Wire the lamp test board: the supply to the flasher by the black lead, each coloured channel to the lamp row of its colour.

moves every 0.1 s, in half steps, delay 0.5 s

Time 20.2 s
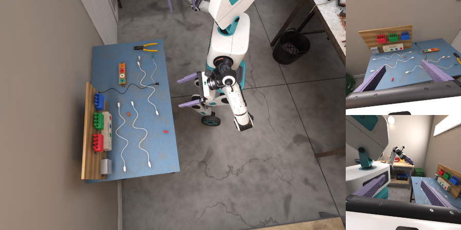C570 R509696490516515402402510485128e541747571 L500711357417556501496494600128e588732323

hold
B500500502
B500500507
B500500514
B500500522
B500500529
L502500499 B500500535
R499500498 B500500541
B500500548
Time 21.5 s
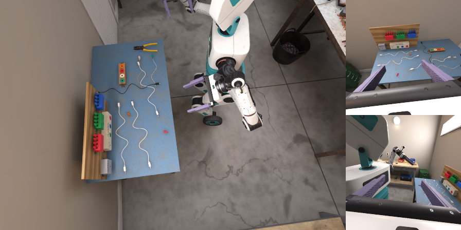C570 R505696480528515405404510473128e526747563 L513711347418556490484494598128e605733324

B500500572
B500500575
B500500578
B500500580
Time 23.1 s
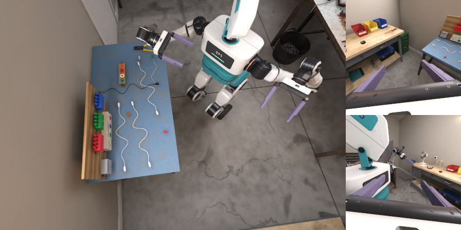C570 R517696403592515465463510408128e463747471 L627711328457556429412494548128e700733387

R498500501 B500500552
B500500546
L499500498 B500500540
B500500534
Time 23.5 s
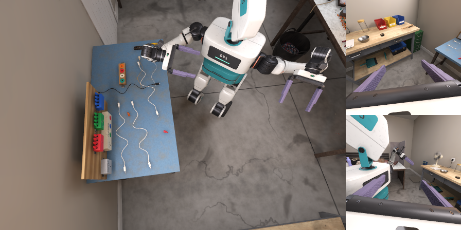C570 R528696389598515484483510402128e462747445 L652711339473556422404494528128e711733412

B500500527
B500500520
B500500512
R498500501 L497500499 B500500505
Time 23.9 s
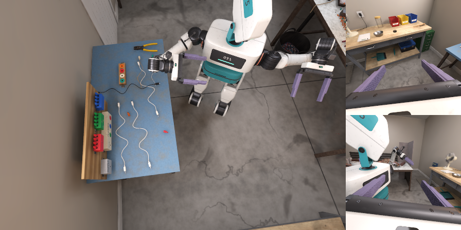C570 R538696381599515499497510401128e465747426 L668711349485556419401494514128e716733430

B504500501
B511500500
B520500500
B529500500
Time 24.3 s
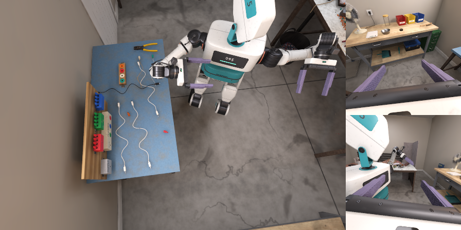C570 R543696378599515505504510401128e467747418 L674711355490556418400494508128e717733438

B538500500
B546500501
B552500501
B557500500
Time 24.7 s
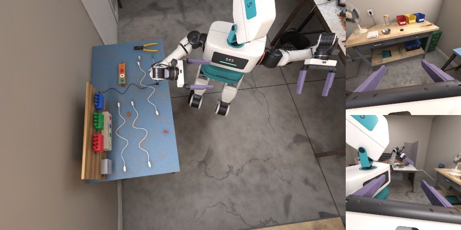C570 R542696374599515505504510401128e465747414 L673711351490556418400494507128e716732434

R499500498 B562500500
B565500501
B567500501
B568500500
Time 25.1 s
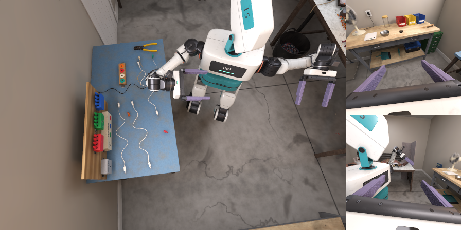C570 R536696355599515505504510401128e459747395 L667711332490556418400494507128e710732416

B568500500
B566500500
B563500500
B559500501
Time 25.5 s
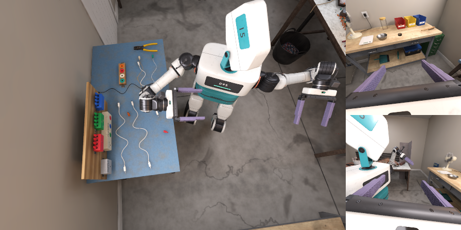C570 R527696328599515505504510401128e450747368 L658711305491556418400494507128e701732389

B554500501
B548500500
B541500500
B533500500
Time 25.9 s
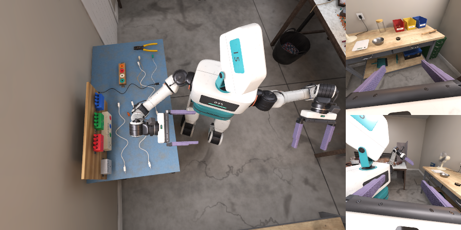C570 R517696300599515506504510401128e441747340 L649711277491557418400494507128e692732361

B524500500
B515500500
hold
B501500497
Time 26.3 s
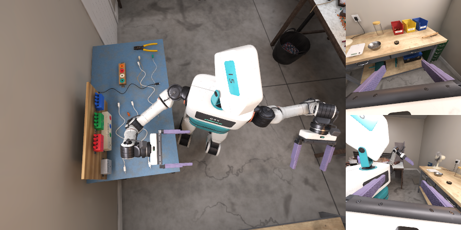C570 R511696279599515506504510401128e434747319 L642711256491557418400494507128e685732340

B500500490
B500500482
B500500475
L500500500 B500500468
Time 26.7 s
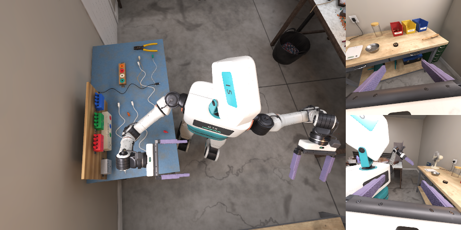C570 R508697272599515506504510401128e432747312 L640711249491557418400494507128e683732333

L499500498 B500500460
R498500501 B500500453
B501500448
B501500442
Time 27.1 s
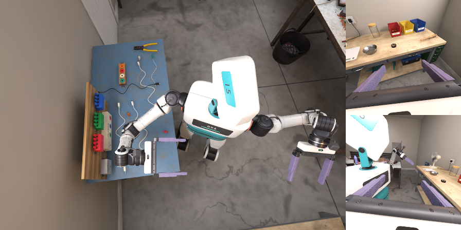C570 R505696275599515501499510400128e431747318 L635711245487556419401494512128e682732327

L499500498 B500500437
B499500432
B500500428
R500500500500502500500 B500500425
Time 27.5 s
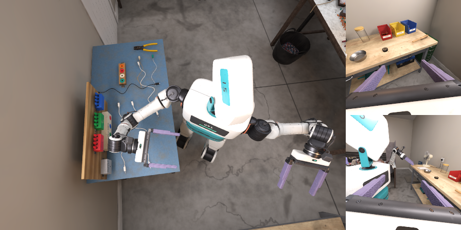C570 R495696283598515487485510402128e428747336 L620711235475556421404494526128e678732309

B500500422
B500500420
B500500419
B500500418
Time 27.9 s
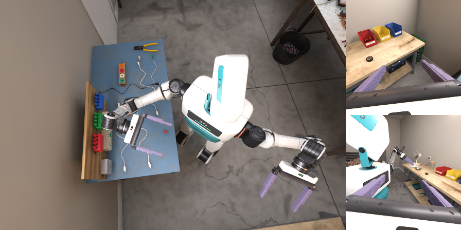C570 R483696296593515467465510407128e428747362 L595711224460556428411494545128e667732284

B500500418
B500500419
B500500421
B500500423
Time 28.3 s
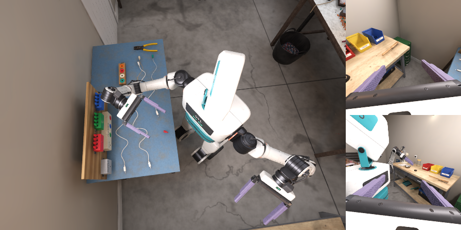C570 R473696315582515444443510419128e436747393 L564711217443557440425494565128e649732258

B500500426
B500500430
B500500434
B500500438
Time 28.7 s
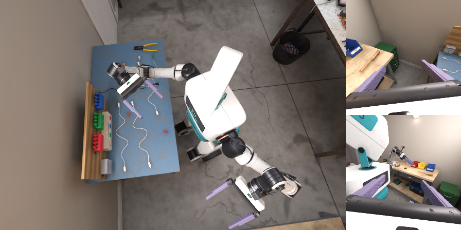C570 R467696336565515426424510435128e451747421 L531711219430557456443494582128e624732238

B500500444
B500500450
R500500500500498500500 B500500456
L502500499 B500500463
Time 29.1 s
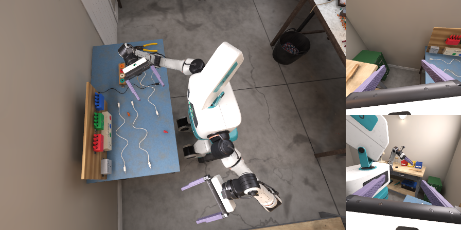C570 R467696356548515413412510453128e469747442 L504711227422557472462494592128e598732225

R499500498 B500500470
B500500478
B500500485
L502500499 B500500492
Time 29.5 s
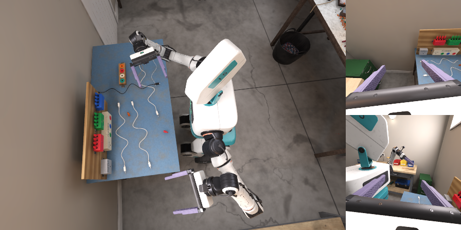C570 R469696369534515407406510468128e485747454 L485711237419557485478494597128e578732220

hold
hold
hold
hold
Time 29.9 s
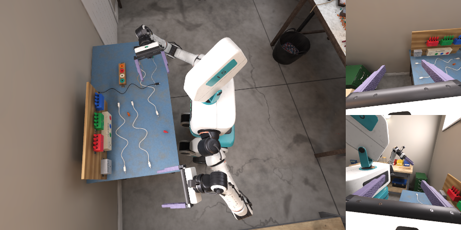C570 R471696375527515405404510474128e493747459 L477711242418557491485494599128e569732219

hold
L496498501
L488494501501500502500
L476490499502500506500
L464486500501500509500
L452482500502500511500
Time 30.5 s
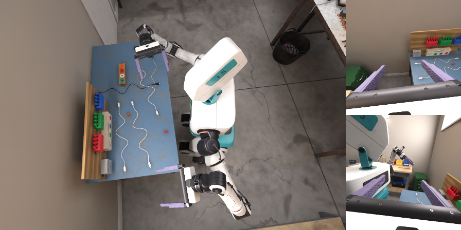C570 R471696376527515405404510475128e494747459 L477711242418556491485494599128e568732219

L440478504503502512500
L430474506504502514500
L420472510505502518500
L410472516504504521500
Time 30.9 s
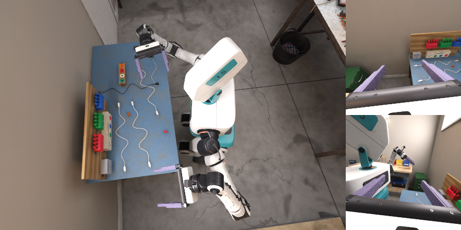C570 R471696376527515405404510475128e494747459 L472709242416553492485492599128e566731217

L403472524503508522500
L398476534503510522500
L394482546504512524500
L391488560504518524500
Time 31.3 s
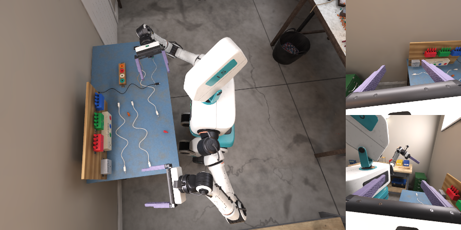C570 R471696376527515405404510475128e494747459 L457704244411545495488487598128e559727214

L393498578502524525500
L398510596502528525500
L410520615501532523500
L427522625503536522500
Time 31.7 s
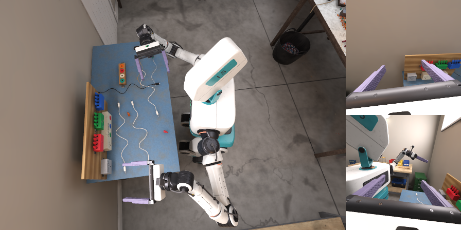C570 R471696376527515405404510475128e494747459 L434699251405530502497483599128e547722212

L447516626504536524500
L466500619507536524500
Re500500500 L481482609509534525500e439502514
L491470599508534523500e445498515
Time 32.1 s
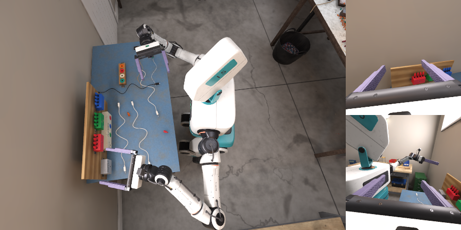C570 R471696376527515405404510475128e494747459 L412701272404513523520483596128e530720211

L504466596505534523500e449498517
L511478596502536518500e450500519
L520490602497538514500e448498523
L526506605494538509500e446502524
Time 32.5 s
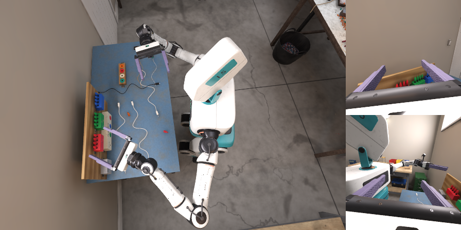C570 R471696376527515405404510475128e494747459 L404701298412495548548484586128e515721214

Re500498500 L529522605491540504500e445506529
L531538604487538502500e443506530
L532558603481538496500e442508536
L530568593478534493500e445508536
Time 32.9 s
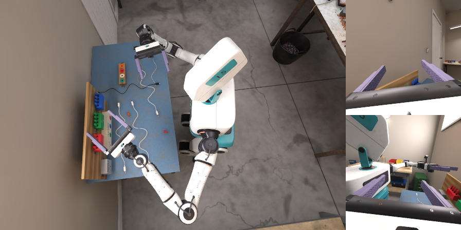C570 R471696376527515405404510475128e494747459 L406696320430483570571491569128e503721218

Re500498500 L525576582475528490500e451508538
Re503498501 L521582572472522490500e454510540
L515590562471518488500e457510540
L507590551470512487500e462510540
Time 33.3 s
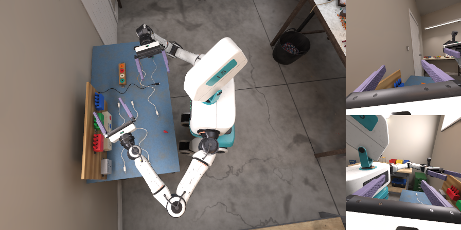C570 R471696376527515405404510475128e494747459 L413704343454491588589497546128e491722225

L502590542468508488500e463510541
L496586534469504489500e468508538
L490582525472498490500e470510539
L486574519473494492500e474508537
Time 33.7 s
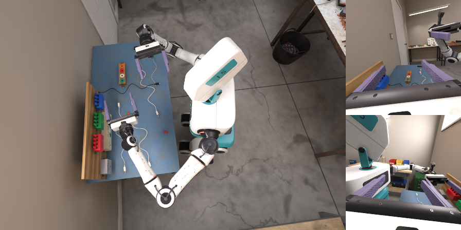C570 R471696376527515405404510475128e494747459 L418722359471512595596498529128e480725234

L483566514474494493500e477508534
L481560510477492494500e479506533
L480554506479490494500e482508531
L481546503481490496500e486510526
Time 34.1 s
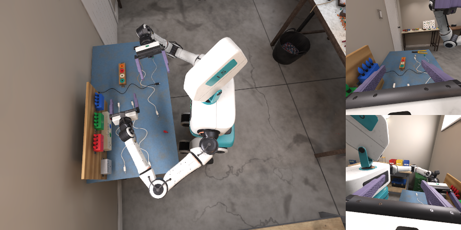C570 R471696376527515405404510475128e494747459 L418742367476536590596496527128e473728243

L481536500484490498500e488504522
L483530499487490499500e491504518
L486522500489492498500e492506517
L488518501492492498500
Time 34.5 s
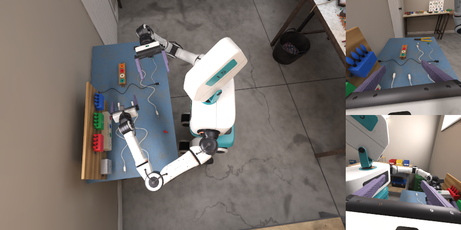C570 R471696376527515405404510475128e494747459 L414756370473553581594497533128e469730251

L491512501
L496508501497498499500
hold
hold
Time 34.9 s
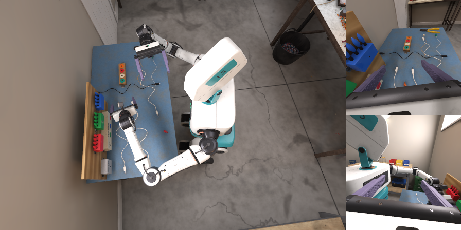C570 R471696376527515405404510475128e494747459 L410762370469561573592499540128e466731255

R500500500500500500460 L485522496500500500460
R500500500500500500460 L470544494500500500460
R500500500500500500460 L460560493500500500460
R500500500500500500460 L458560494
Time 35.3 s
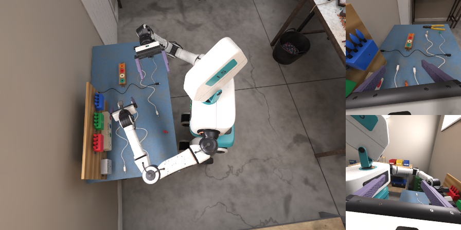C570 R471696376527515405404510475128e494747459 L409764370468563570591500542128e466731257

R500500500500500500460 L463552495501498502460
R500500500500500500460 L471538495501498502460
R500500500500500500470 L483522497500500500460
L492510498500500500472
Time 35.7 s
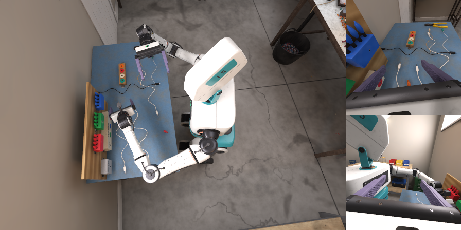C570 R471696376527515405404510475102e494747459 L403772369468563570591500542122e465735259

hold
hold
hold
hold
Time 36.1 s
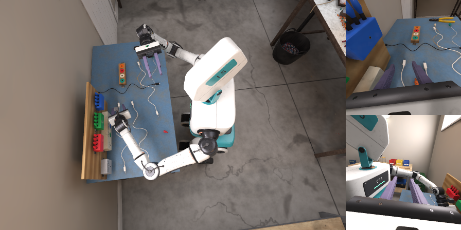C570 R471696376527515405404510475034e494747459 L397781368467563570591500542042e465740262

hold
L493514519
L488530539
L486542548
L485544543
L488542532
